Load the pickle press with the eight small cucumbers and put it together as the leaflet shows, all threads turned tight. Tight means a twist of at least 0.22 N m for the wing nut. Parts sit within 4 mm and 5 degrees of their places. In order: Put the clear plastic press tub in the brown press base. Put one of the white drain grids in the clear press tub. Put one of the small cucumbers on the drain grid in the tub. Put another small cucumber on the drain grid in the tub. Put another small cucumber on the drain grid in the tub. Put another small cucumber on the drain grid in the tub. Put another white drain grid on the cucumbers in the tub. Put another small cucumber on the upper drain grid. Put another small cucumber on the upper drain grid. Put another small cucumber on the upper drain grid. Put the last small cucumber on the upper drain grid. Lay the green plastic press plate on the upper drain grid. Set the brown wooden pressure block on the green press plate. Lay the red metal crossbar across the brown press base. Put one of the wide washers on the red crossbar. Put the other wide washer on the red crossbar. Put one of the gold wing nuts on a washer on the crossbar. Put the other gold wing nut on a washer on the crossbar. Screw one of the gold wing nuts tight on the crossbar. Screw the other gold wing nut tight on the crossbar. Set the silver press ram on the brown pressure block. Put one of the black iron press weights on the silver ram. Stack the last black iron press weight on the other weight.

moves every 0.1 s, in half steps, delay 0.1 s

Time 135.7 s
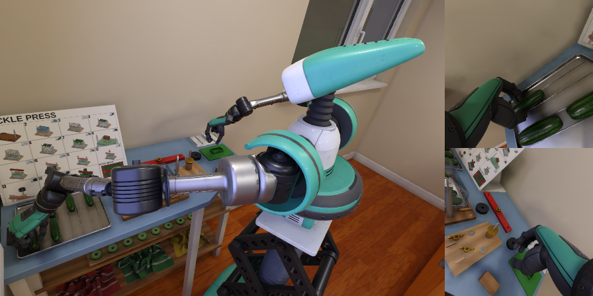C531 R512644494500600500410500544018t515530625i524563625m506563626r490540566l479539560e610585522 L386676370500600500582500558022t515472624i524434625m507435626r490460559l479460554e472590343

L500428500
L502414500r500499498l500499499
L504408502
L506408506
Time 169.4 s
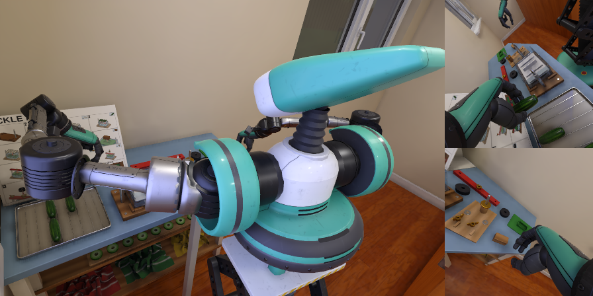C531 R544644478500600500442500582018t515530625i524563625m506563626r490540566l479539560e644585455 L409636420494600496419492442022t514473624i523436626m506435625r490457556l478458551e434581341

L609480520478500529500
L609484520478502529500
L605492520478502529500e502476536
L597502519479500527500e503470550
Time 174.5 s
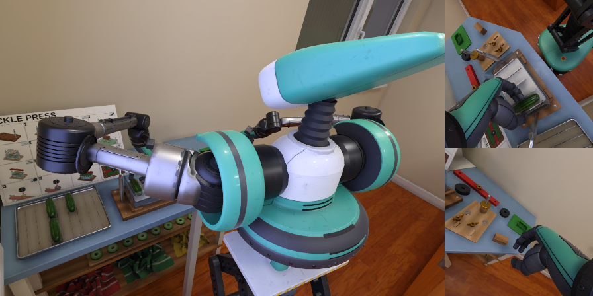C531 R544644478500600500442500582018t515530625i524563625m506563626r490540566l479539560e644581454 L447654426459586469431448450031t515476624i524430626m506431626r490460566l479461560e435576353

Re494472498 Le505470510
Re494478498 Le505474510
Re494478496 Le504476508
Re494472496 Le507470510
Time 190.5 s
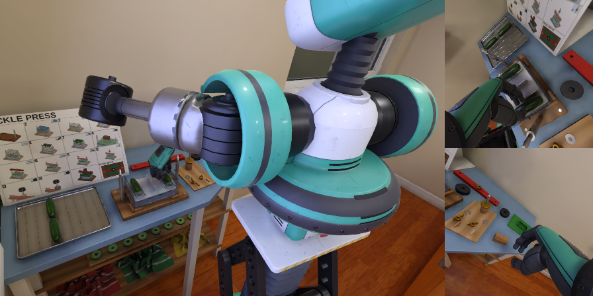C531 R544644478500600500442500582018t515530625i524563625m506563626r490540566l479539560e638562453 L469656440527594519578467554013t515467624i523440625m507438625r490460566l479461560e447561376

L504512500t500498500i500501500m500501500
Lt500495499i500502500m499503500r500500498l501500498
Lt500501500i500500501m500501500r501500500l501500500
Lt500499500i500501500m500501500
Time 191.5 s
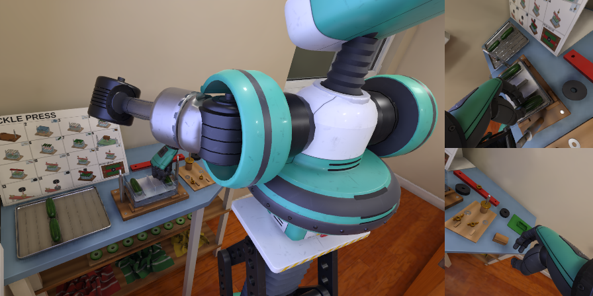C531 R544644478500600501442500582018t515530625i524563625m506563626r490540566l479539560e638562453 L469658440523596516579472554009t515465624i523441625m506441625r490460566l479461559e449562380

L500502498
L498502496
L494502496500498500500
L494500496
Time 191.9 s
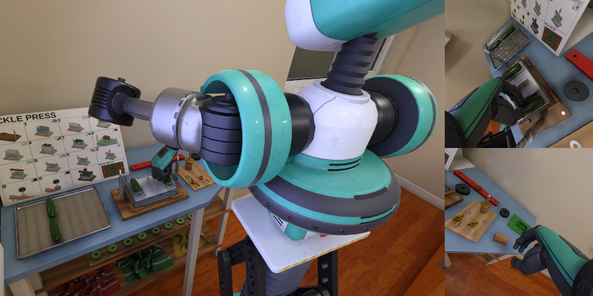C531 R544644478500600501442500582018t515530625i524563625m506563626r490540566l479539560e638562453 L469659440523596515579473555009t515465624i523441625m506441625r490460566l479461559e449563380

hold
L500502498
hold
hold
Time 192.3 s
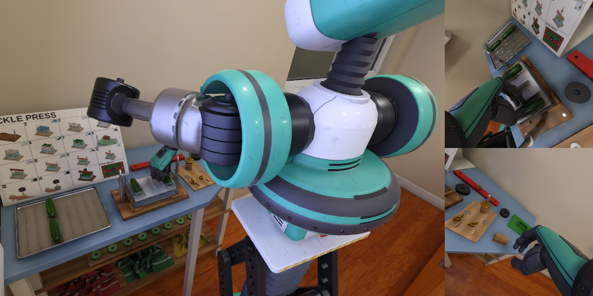C531 R544644478500600501442500582018t515530625i524563625m506563626r490540566l479539560e638562453 L468659439523596515578472556009t515465624i523441625m506441625r490460566l479461559e449563379

hold
L500494500
L500486500
L500488500
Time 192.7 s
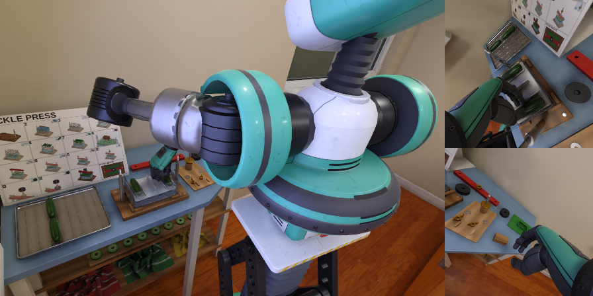C531 R544644478500600501442500582018t515530625i524563625m506563626r490540566l479539560e638562453 L468658439523596515578472556009t515465624i523441625m506441625r490460566l479461559e449563379

hold
hold
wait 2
L498498506
L497500510
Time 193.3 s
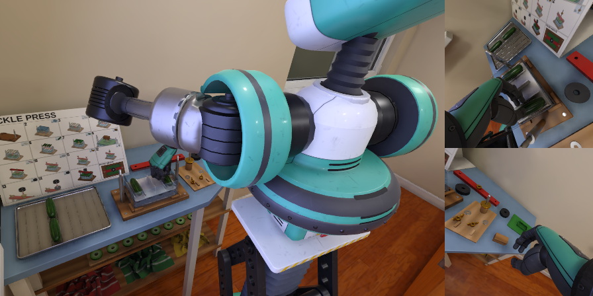C531 R544644478500600501442500582018t515530625i524563625m506563626r490540566l479539560e638562453 L468657440523596515578472556009t515465624i523441625m506441625r490460566l479461559e449562379

L497504510
L498506508
hold
hold
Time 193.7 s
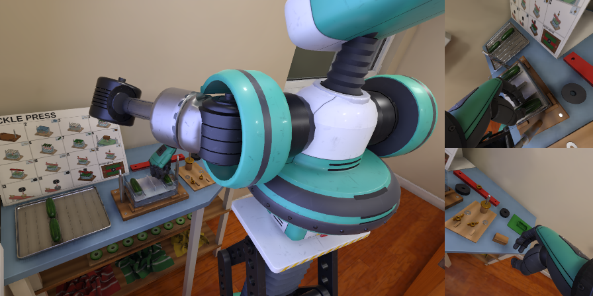C531 R544644478500600501442500582018t515530625i524563625m506563626r490540566l479539560e638562453 L468658442523596515578472556009t515465624i523441625m506441625r490460566l479461559e450563380

hold
hold
L500502500
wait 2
L498500498
L496500496
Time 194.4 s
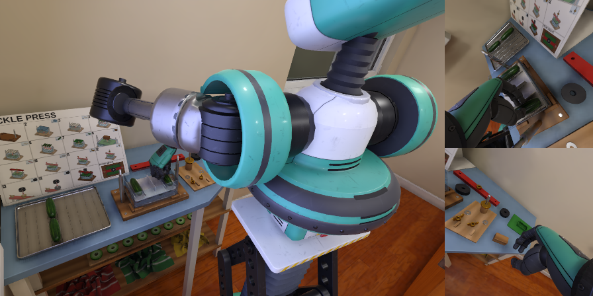C531 R544644478500600501442500582018t515530625i524563625m506563626r490540566l479539560e638562453 L468658442523596515578472556009t515465624i523441625m506441625r490460566l479461559e450563380

L496502494
L496502496
L496502496
L494500496
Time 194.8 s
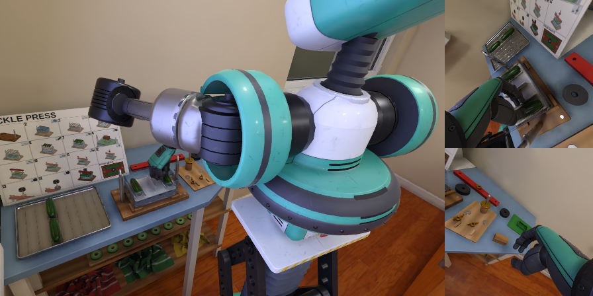C531 R544644478500600501442500582018t515530625i524563625m506563626r490540566l479539560e638562453 L467659441523596515578472556009t515465624i523441625m506441625r490460566l479461559e449563380

L496500496
hold
hold
hold
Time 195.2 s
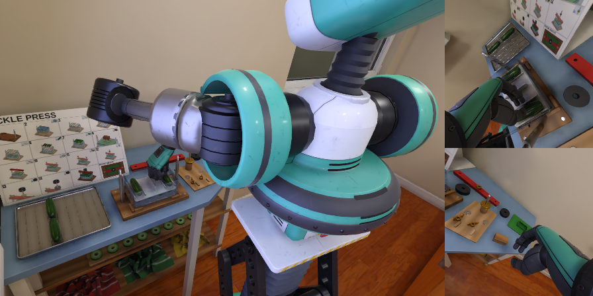C531 R544644478500600501442500582018t515530625i524563625m506563626r490540566l479539560e638562453 L466659440523596515578472556010t515465624i523441625m506441625r490460566l479461559e449563379

L498500498
hold
L496500496
hold
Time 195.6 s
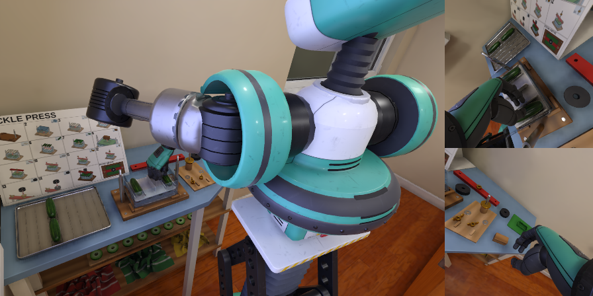C531 R544644478500600501442500582018t515530625i524563625m506563626r490540566l479539560e638562453 L466659440523596515578472556010t515466624i523441625m506441625r490460566l479461559e449563378

L498500498
hold
L500498500
L500494500
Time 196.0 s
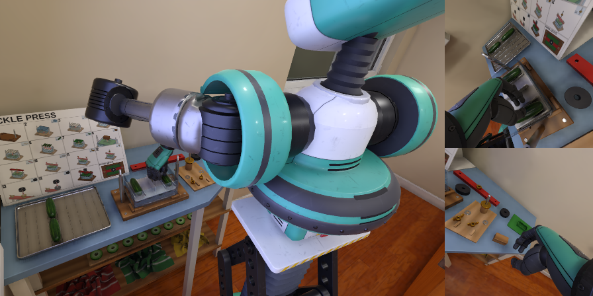C531 R544644478500600501442500582018t515530625i524563625m506563626r490540566l479539560e638562453 L465659440523596515578472556010t515465624i523441625m506441625r490460566l479461559e448563378

L500490500
L500488500
hold
hold
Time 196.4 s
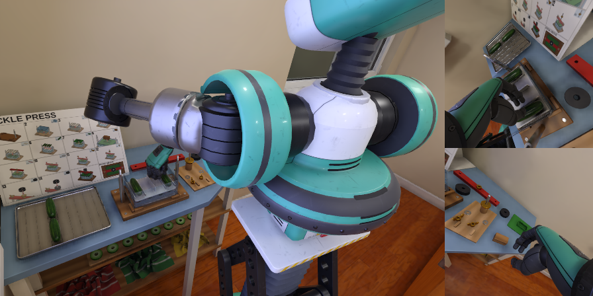C531 R544644478500600501442500582018t515530625i524563625m506563626r490540566l479539560e638562453 L465657440523596516578472556010t515465624i523441625m506441625r490460566l479461559e448562378

hold
L500478500
L500452500
L500426500
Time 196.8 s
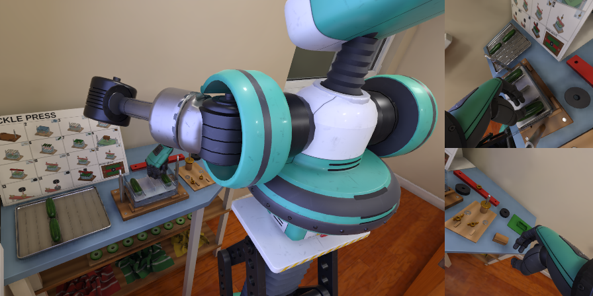C531 R544644478500600500442500582018t515530625i524563625m506563626r490540566l479539560e638562453 L465656440523596515578473556010t515465624i523441625m506441625r490460566l479461559e448561377

L500408498e485454483
L494398496
L481400489t500503500i500497500m500497500
L457418478498498502500t500509500i500491500m500491500
